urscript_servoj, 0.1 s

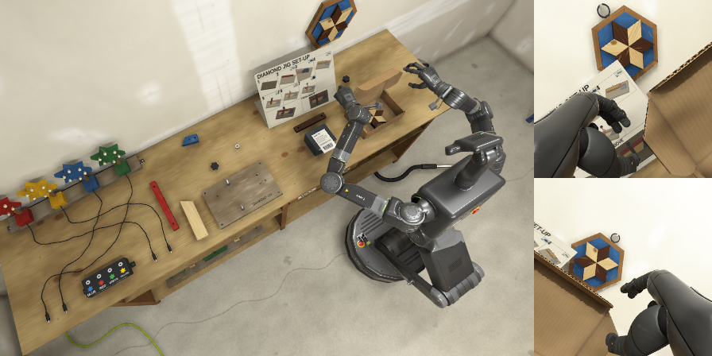R joints 72 48 -32 130 27 -81 49, 558 -209 260, 71 6 -70, 70 5 71, 64, tips 16 18 124, 23 98 127, 6 97 125, -10 41 66, -21 39 59. L joints 89 29 -56 95 41 -68 44, 671 72 192, 41 -19 -89, -87 22 -45, 37, tips 15 -21 124, 24 -73 126, 6 -72 125, -10 -40 66, -22 -39 60. Torso joints 173. Base. Camera 90 831 1409, 33 -18 -93, -53 -85 -3
servoj([1.2566, 0.8402, -0.5608, 2.2721, 0.4665, -1.4052, 0.8478]) # right
rq_move(84) # right
set_thumb([0.016, 0.018, 0.124]) # right
set_index([0.023, 0.098, 0.127]) # right
set_middle([0.006, 0.097, 0.125]) # right
set_ring([-0.010, 0.041, 0.066]) # right
set_little([-0.021, 0.039, 0.059]) # right
servoj([1.5495, 0.5076, -0.9742, 1.6496, 0.7128, -1.1874, 0.7631]) # left
rq_move(156) # left
set_thumb([0.015, -0.021, 0.124]) # left
set_index([0.024, -0.073, 0.126]) # left
set_middle([0.006, -0.072, 0.125]) # left
set_ring([-0.010, -0.040, 0.066]) # left
set_little([-0.022, -0.039, 0.060]) # left
set_torso([0.173])
set_base([0.000, 0.000, 0.0000])

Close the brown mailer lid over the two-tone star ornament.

servoj([1.2933, 0.9342, -0.5119, 2.0625, 0.7671, -1.2601, 0.6713]) # right
rq_move(97) # right
set_thumb([0.015, 0.019, 0.124]) # right
set_index([0.024, 0.094, 0.126]) # right
set_middle([0.006, 0.088, 0.125]) # right
servoj([1.5518, 0.5070, -0.9737, 1.6488, 0.7139, -1.1893, 0.7622]) # left
rq_move(155) # left
set_thumb([0.015, -0.020, 0.124]) # left
set_middle([0.006, -0.073, 0.125]) # left
set_little([-0.021, -0.039, 0.060]) # left
